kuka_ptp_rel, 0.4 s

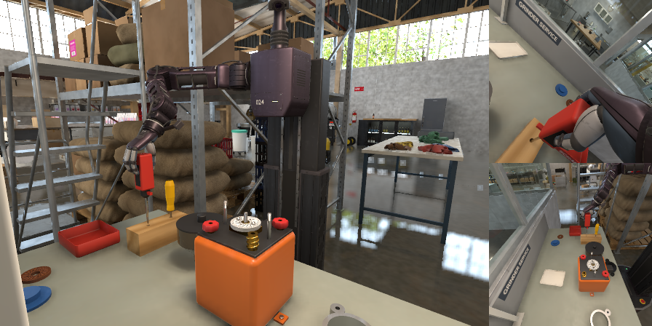R joints 92 56 -120 117 36 -54 85, 490 -199 247, 0 0 -100, 100 0 0, 36, tips 13 11 105, 16 60 106, 3 60 105, -11 59 103, -23 54 92. Torso joints 782. Base. Camera 909 504 409, -78 -60 -18, -61 79 0

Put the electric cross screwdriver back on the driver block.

PTP_REL {A1 -1.01, A2 -0.92, A3 -1.24, A4 -1.24, A5 -2.00, A6 1.17, A7 1.77}
GRIP(20.9)
SET_torso({t1 1.1})
